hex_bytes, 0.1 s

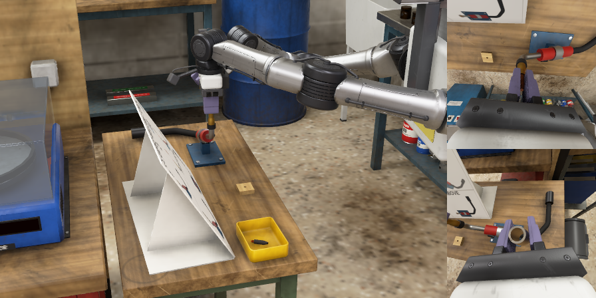R -79 628 1722, -74 56 -37, -45 0 89, 24. L -43 637 1527, 0 100 0, -12 0 99, 8. Base. Camera 829, -1 45 90, 100 1 0

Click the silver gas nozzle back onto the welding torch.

800800800800800800FFF80080080080080087FC00800800800
